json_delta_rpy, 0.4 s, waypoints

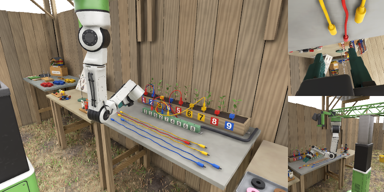R 677 281 69, 1 79 -61, -100 1 0, 44. Base. Camera -93 -712 538, 68 67 -30, 70 -72 -2

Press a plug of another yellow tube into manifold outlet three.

{"arm": {"position": {"x": -0.1, "y": 7.4, "z": -49.7}, "rotation": {"roll": 0.0, "pitch": 0.0, "yaw": 0.5}, "grip": 0.22}, "base": {"forward": 0.0, "left": 0.1, "turn_left": 0.0}}
